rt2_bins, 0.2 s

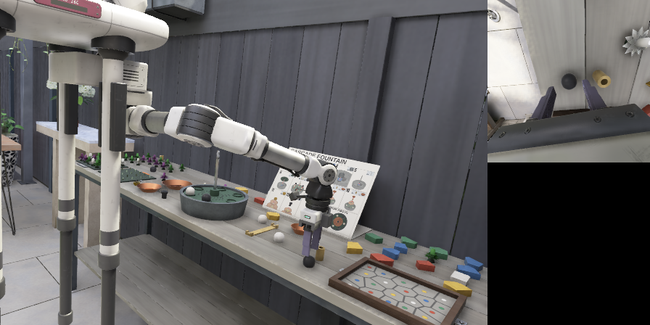R 533 -535 55, 0 0 -100, 99 15 0, 52. Base. Camera -300 -1004 446, 73 67 -17, 69 -72 11

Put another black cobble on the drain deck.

0 127 128 117 128 128 128 135 128 128 128
